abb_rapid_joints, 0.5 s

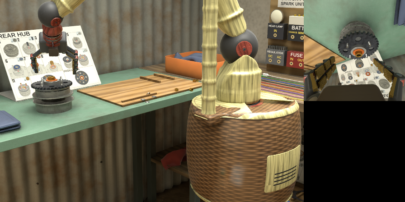R joints -60 23 19 85 -48 57 -67, 506 478 989, 58 -23 -78, 40 92 2, 124. Torso joints 155. Base. Camera -975 1071 1306, 79 -55 -27, -57 -82 -1
MoveAbsJ [-59.8,23.2,19.1,85.5,-47.5,56.6,-67.3], vmax, fine, tool0;
g_MoveTo 124.3;
Set_torso [155.5];
Set_base [0.0,0.0,0.0];

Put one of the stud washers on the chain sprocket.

MoveAbsJ [-55.1,12.4,19.9,96.0,-34.8,58.5,-66.6], vmax, fine, tool0;
g_MoveTo 84.3;
